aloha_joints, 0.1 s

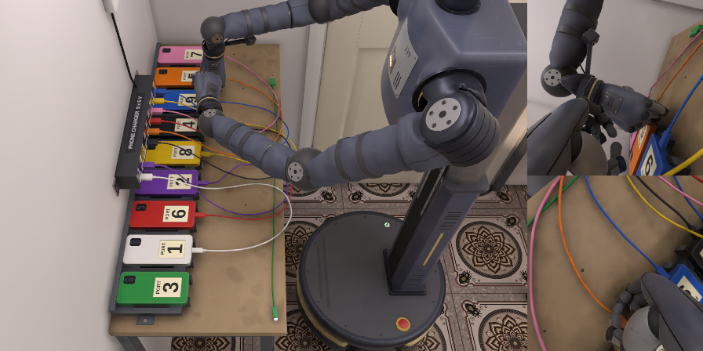R joints 32 35 -34 76 41 -85 -77, 537 -370 23, 13 -63 -77, -1 77 -63, 0, tips 18 42 107, 19 52 108, 7 46 62, -10 44 56, -22 42 50. L joints 45 -10 -59 41 122 -32 -133, 574 -253 97, 50 -59 -63, 32 80 -51, 0, tips 18 -36 107, 18 -59 108, 6 -44 74, -10 -40 66, -21 -39 60. Torso joints 821. Base. Camera 398 789 1144, 0 -58 -82, -100 0 0
[0.778, -0.179, -1.022, 0.714, 2.123, -0.565, -2.313, 0.00, 0.018, -0.036, 0.107, 0.018, -0.059, 0.108, 0.006, -0.044, 0.074, -0.010, -0.040, 0.066, -0.021, -0.039, 0.060, 0.564, 0.619, -0.600, 1.320, 0.723, -1.484, -1.349, 0.00, 0.018, 0.042, 0.107, 0.019, 0.052, 0.108, 0.007, 0.046, 0.062, -0.010, 0.044, 0.056, -0.022, 0.042, 0.050, 0.821, 0.000, 0.000, 0.000]

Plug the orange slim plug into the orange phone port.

[0.783, -0.191, -1.011, 0.685, 2.130, -0.578, -2.330, 0.00, 0.017, -0.036, 0.107, 0.018, -0.058, 0.108, 0.007, -0.043, 0.073, -0.010, -0.041, 0.065, -0.021, -0.039, 0.060, 0.597, 0.595, -0.608, 1.271, 0.715, -1.476, -1.365, 0.00, 0.022, 0.068, 0.086, 0.025, 0.028, 0.087, 0.007, 0.046, 0.062, -0.011, 0.044, 0.056, -0.021, 0.043, 0.051, 0.821, 0.000, 0.000, 0.000]
